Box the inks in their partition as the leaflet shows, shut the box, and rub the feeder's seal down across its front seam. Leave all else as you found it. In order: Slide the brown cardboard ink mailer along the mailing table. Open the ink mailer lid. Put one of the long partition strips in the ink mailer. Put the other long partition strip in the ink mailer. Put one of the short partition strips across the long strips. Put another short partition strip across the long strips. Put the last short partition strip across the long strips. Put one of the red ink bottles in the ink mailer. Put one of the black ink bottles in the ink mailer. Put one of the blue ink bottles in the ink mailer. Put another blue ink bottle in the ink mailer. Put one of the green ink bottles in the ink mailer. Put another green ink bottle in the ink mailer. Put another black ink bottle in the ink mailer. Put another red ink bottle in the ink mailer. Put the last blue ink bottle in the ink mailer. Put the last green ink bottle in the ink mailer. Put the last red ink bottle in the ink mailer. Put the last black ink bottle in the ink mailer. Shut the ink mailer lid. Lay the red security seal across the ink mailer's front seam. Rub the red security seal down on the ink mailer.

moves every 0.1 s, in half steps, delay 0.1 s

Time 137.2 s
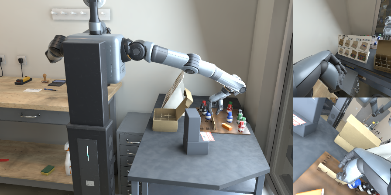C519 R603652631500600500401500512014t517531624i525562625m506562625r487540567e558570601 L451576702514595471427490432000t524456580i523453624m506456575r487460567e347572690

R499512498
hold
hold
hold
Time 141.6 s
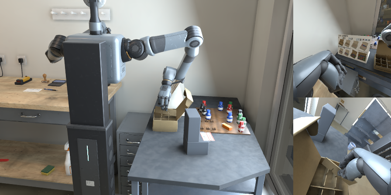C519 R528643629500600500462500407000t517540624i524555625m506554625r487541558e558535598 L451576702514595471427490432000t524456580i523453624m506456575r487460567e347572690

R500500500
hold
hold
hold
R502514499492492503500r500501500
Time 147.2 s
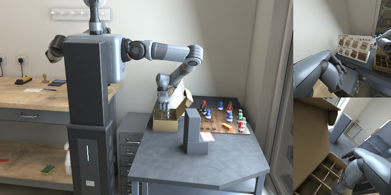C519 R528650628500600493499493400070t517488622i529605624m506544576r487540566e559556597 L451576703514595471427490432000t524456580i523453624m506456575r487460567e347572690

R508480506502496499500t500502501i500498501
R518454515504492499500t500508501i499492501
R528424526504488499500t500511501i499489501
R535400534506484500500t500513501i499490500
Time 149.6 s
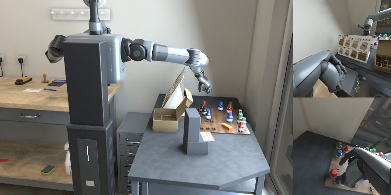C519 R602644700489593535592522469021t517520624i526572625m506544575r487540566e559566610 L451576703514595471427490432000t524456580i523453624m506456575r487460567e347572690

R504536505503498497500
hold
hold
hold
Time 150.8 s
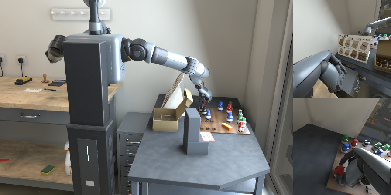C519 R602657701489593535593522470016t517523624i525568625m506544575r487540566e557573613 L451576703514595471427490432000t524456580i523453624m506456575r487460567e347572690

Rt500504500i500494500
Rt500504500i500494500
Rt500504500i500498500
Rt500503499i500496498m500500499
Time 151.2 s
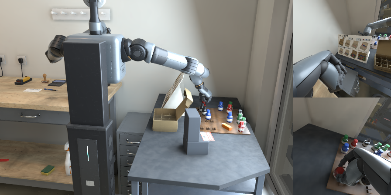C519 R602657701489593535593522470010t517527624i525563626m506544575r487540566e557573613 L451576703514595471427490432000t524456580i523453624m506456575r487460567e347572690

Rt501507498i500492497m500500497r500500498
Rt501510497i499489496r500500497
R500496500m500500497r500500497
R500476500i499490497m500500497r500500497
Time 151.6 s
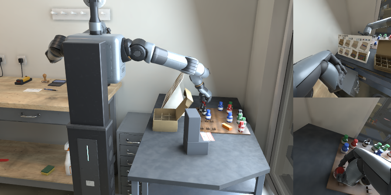C519 R602657701489593535593522470008t516529623i525562625m506544573r487540564e557573613 L451576703514595471427490432000t524456580i523453624m506456575r487460567e347572690

R501452497500502500500t502509498m500500497r500500497
R504418486m500500497r500500497
R506390475500504500500e516434460
R508372469500504500500m500500497r500501497
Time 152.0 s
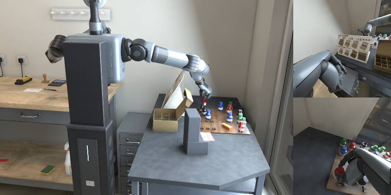C519 R603644699490593535592522469008t516529623i525562625m506544569r487540560e559563608 L451576703514595471427490432000t524456580i523453624m506456575r487460567e347573690

R509368467500504500500
R509366465498506501500m500500497r500501498
R506372462498508501500
R495398468499508503500m500501498r500501499
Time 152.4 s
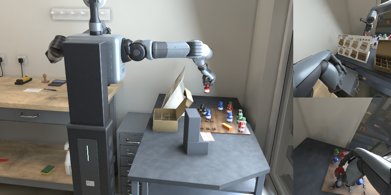C519 R604616692492593536591521464008t516529623i525562625m506544566r487541558e559538601 L451576702514595471427490432000t524456580i523453624m506456575r487460567e347573690

R482430474499508503500e454350525
R481444475500510500500
R486442473500512500500
R466438457500520500500e446420492
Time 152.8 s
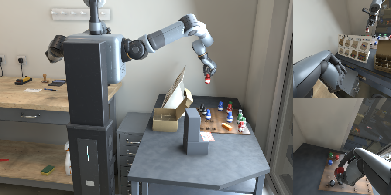C519 R601601686495593536588521458008t516529623i525562625m506545564r487542557e548511605 L451576703514595471427490432000t524456580i523453624m506456575r487460567e347572690

R438436433498532501500e436420470
R413446416498544501500e440438451
R395466414498550501500e455466440
R388488419498552501500e472488438
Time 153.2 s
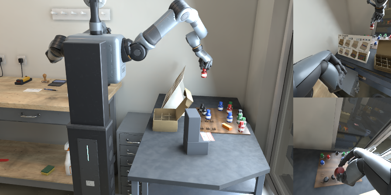C519 R584588669506593537571522433008t516529623i525562625m506545564r487542557e536498595 L451576702514595471427490432000t524456580i523453624m506456575r487460567e347573690

R390504422498550501500e486506441
R390524431498550501500e507524453
R391542439496548501500e527536474
R400568457496540501500e546540509
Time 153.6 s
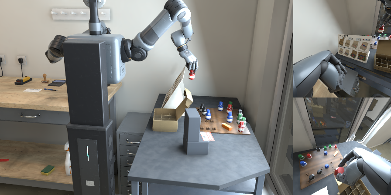C519 R561593653519593532541522412008t516529623i525562625m506545564r487542557e536501585 L451576702514595471427490432000t524456580i523453624m506456575r487460567e347573690

R413594476498530501500e563548546
R429614498498522501500e582574569
R448622514499514503500e587612573
R461624520501508502500t503510498m500500499r500501499
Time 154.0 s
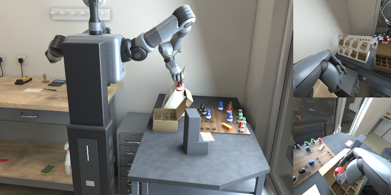C519 R547612650524593527526521406008t516529623i525562625m506545564r487542557e552517598 L451576702514595471427490432000t524456580i523453624m506456575r487460567e347573690

R465618521500506500500
R471594513500504500500
R481564507
R491534503
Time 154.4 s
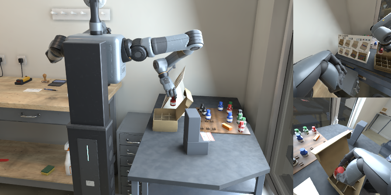C519 R540637654524593526522521405008t517529623i525562625m506545563r486543556e560542606 L452576703514595471427490432000t524456580i523453624m506456575r487460567e347573690

hold
hold
hold
hold
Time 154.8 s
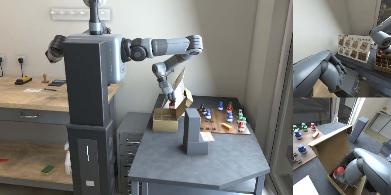C519 R540638654524593526523521405008t517529623i525562625m506545563r486543556e560544606 L451576703514595471427490432000t524456580i523453624m506456575r487460567e347573690

hold
hold
hold
R506518498498500501500
R509536497496500499500
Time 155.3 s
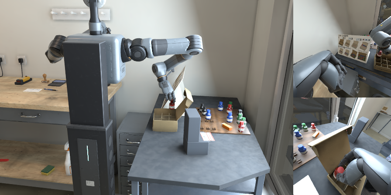C519 R540641654524594525523520405008t517529623i525562625m506545563r486543556e560545607 L451576702514595471427490432000t524456580i523453624m506456575r487460567e347573690

R508546497
R504550499498500501500
R499552496
R494550496
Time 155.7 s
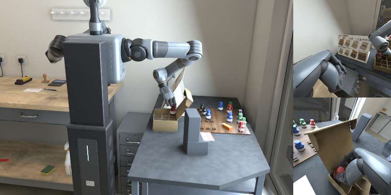C519 R541650654524594524522519404008t517529623i525562625m506545563r486543556e560553608 L451576703514595471427490432000t524456580i523453624m506456575r487460567e347573690

R495542498
R497530499t501507498i499492497
R500516500t501502499i500497499
R498504501t500499500i500501500
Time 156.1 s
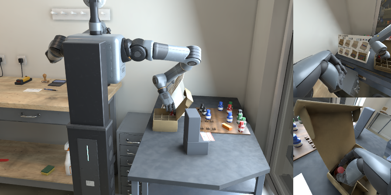C519 R541658653524594524522519404009t517528623i525562625m506545563r486543556e560559609 L451576703514595471427490432000t524456580i523453624m506456575r487460567e347573690

R496498501t500499500i500501500
R496494501t500499500i500502500
R498480501t500498500i500502500
R500460500t500498500i500503500
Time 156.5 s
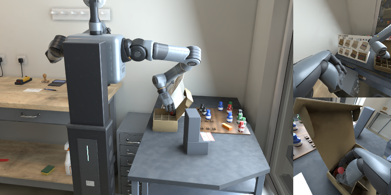C519 R540654654524594524523519404012t517526623i525565625m506545563r486543556e560558609 L451576703514595471427490432000t524456580i523453624m506456575r487460567e347573690

R509430497499496496500t500494500i501507500m500499504r500498504
R517404494498492494500m500498507r500497506
R525384491497488491500m500498507r500498507
R530372489496486489500i500502500m500500506r500499506
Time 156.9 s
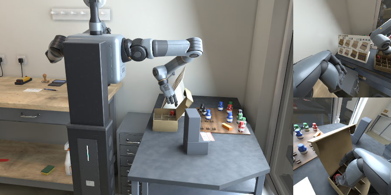C519 R544636653527593524528517406019t517521623i526571625m506543570r487540562e560541606 L451576703514595471427490432000t524456580i523453624m506456575r487460567e347573690

R534366488496484489500m500501505r500500504
R535368490493484487500r500500503
R539368490491484486500e438386450
R547374494489482487500e432404446
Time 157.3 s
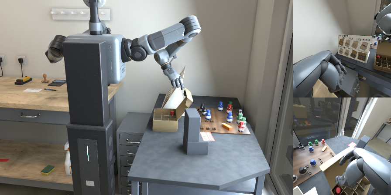C519 R553604650533591524542508410021t517520623i526572625m506544574r487540566e550514596 L451576703514595471427490432000t524456580i523453624m506456575r487460567e347573690

R569394503481476483500
R592420514472472480500
R614466529462472477500
R624510539456472477500
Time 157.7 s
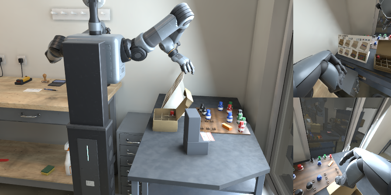C519 R573590653542590510559481422021t517520623i526572625m506544574r487540567e544507593 L451576702514595471427490432000t524456580i523453624m506456575r487460567e347573690

R625544542456474477500
R621562542458474479500
R616572533463476486500
R613576526469478492500
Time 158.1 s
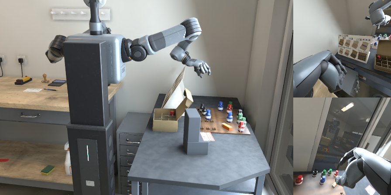C519 R596601661551586494567456441021t517520623i526572625m506544574r487540567e557528602 L452576703514595471427490432000t524456580i523453624m506456575r487460567e347573690

R612580517476478498500
R612582509483478506500
R613586500491480516500
R612590492497482522500
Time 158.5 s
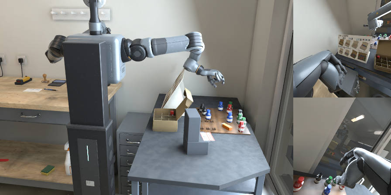C519 R621618663548587488577452458021t517520623i526572625m506544574r487540567e560542605 L451576703514595471427490432000t524456580i523453624m506456575r487460567e347573690

R609592485504484530500
R605590480508486535500
R596582479508488535500
R587576482509490531500
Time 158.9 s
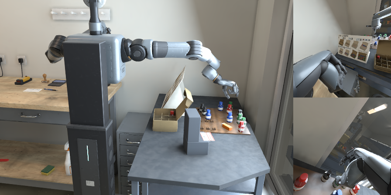C519 R645638659523597495591477466021t517520623i526572625m506544574r487540567e560554608 L451576702514595471427490432000t524456580i523453624m506456575r487460567e347573690

R567566487508492523500
R540556492505496513500
R518538496502498506500
R504520499
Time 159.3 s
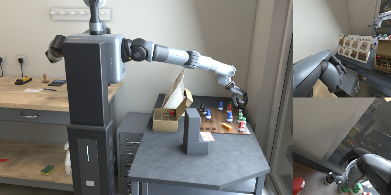C519 R653647658514599498594486468021t517520623i526572625m506544574r487540567e558566616 L452576703514595471427490432000t524456580i523453624m506456575r487460567e347573690

R499506498502500499500
hold
hold
hold
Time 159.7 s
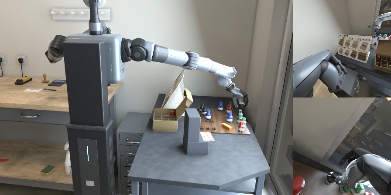C519 R653648657514599499594486468021t517520623i526572625m506544574r487540567e558567616 L451576703514595471427490432000t524456580i523453624m506456575r487460567e347573690

hold
hold
R497502499
R496516501
R494532502498498501500
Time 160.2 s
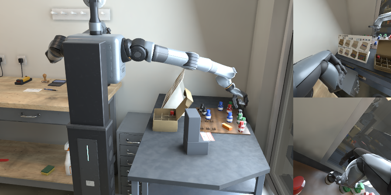C519 R652650657514599499594486468021t517520623i526572625m506544574r487540567e558568616 L451576702514595471427490432000t524456580i523453624m506456575r487460567e347573690

R495538504
R497532503t500503500i500498500
R498518501t500505500i499495500
hold
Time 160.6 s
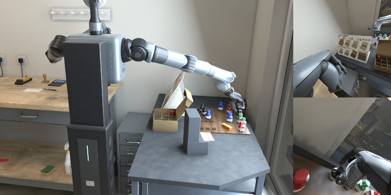C519 R652656658514599498594486469016t517524623i525569625m506544574r487540567e556572620 L451576703514595471427490432000t524456580i523453624m506456575r487460567e347573690

Rt500504500i499495500
R500500500t500503500i499495500
Rt500503500i499495500
Rt500503500i499495500
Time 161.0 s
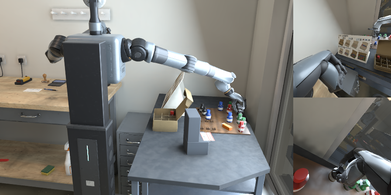C519 R652656658514599498594486469010t517527623i525564625m506544574r487540567e556572620 L451576702514595471427490432000t524456580i523453624m506456575r487460567e347573690

Rt500504500i500499500
Rt501502500i500497499
Rt501505498i499493497m500500498r500500498
Rt501509497i499489496m500500497r500500497
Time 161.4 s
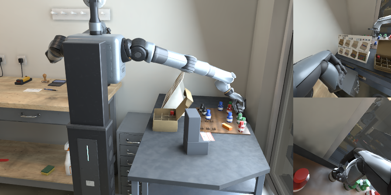C519 R652656658514599498594486469009t517528624i525562625m506544574r487540566e556572620 L451576703514595471427490432000t524456580i523453624m506456575r487460567e347573690

Rm500500497r500500497
R500496500m500500497r500500497
R500478500t502509498m500500497r500500497
R496456499503502501500m500500497r500500497
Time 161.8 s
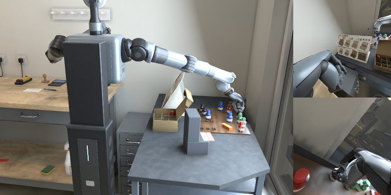C519 R652653658514599498594487469007t516529623i525561624m506544569r487540562e557571619 L451576703514595471427490432000t524456580i523453624m506456575r487460567e347573690

R475436496503506501500m500500497r500500497
R450422497503510501500
R428408496501514502500m500500497r500501497
R414400497501516504500
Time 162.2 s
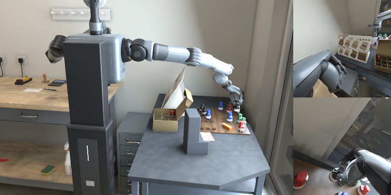C519 R640636657513599499591487461008t516528623i525561624m506544566r487541558e560554607 L452576702514595471427490432000t524456580i523453624m506456575r487460567e347573690

R410398498501518504500m500500497
R410398498502518506500m500501498r500501499
R408400497502518506500
R404404494499520504500
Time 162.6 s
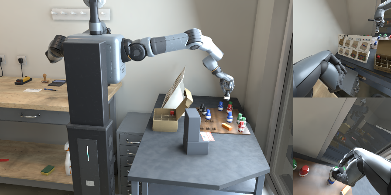C519 R620615657512599500585490449008t516528623i525561624m506545564r487542557e557530601 L451576703514595471427490432000t524456580i523453624m506456575r487460567e347573690

R399412489497522503500
R392420488494524502500
R386434483492524501500
R380444479488524502500
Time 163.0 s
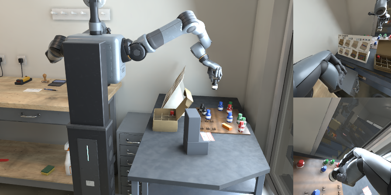C519 R600601654511599495577488437008t516528623i525561624m506545564r487542557e548511601 L451576703514595471427490432000t524456580i523453624m506456575r487460567e347573690

R376458474484526502500
R374470473483528500500
R374484468481528500500
R375494466481528500500
